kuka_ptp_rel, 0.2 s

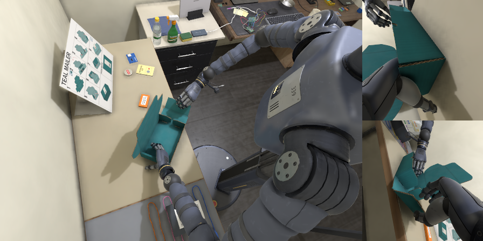R joints 22 49 -74 82 -12 30 15, 407 -137 889, 47 42 -77, -10 90 43, 34, tips 15 23 124, 21 71 125, 4 74 125, -13 71 122, -28 73 109. L joints 5 43 -55 86 -29 -1 0, 434 189 840, 73 8 -67, -7 100 4, 94, tips 15 8 124, 21 -101 125, 4 -101 125, -13 -102 122, -27 -101 104. Torso joints 922. Base. Camera 313 380 1747, 6 -44 -90, -92 -38 12

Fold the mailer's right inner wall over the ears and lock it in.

R: PTP_REL {A1 -0.48, A2 -1.38, A3 0.30, A4 -2.38, A5 0.03, A6 1.08, A7 -0.81}
R: GRIP(28.7)
R: SET_thumb({thumb_x 0.1, thumb_y 2.5, thumb_z -0.2})
R: SET_index({index_x 0.0, index_y -1.4, index_z -0.1})
R: SET_middle({middle_x 0.0, middle_y -2.1, middle_z -0.2})
R: SET_ring({ring_x 0.0, ring_y -1.3, ring_z 0.0})
R: SET_little({little_x 0.0, little_y -1.5, little_z 0.0})
L: GRIP(78.3)
